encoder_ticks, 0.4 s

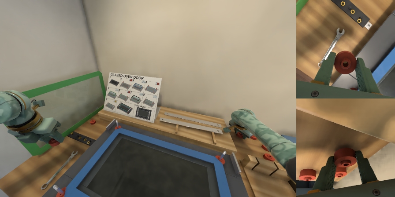R joints 69 41 -45 42 54 -86 -86, 631 -594 17, 17 -49 -85, 94 33 0, 36. L joints 74 78 -52 121 117 -112 83, 462 383 186, 25 3 -97, 10 -99 0, 37. Torso joints 245. Base. Head 0 30. Camera 197 0 534, 87 0 -50, 0 -100 0
2832,2511,1534,2522,2659,1073,1072,36,2887,2937,1458,3430,3376,771,2989,37,245,0,0,2048,2049,2389

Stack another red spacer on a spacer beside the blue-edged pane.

2797,2548,1594,2747,2754,771,1338,32,2887,2937,1458,3429,3376,772,2988,32,245,0,0,2048,2049,2389
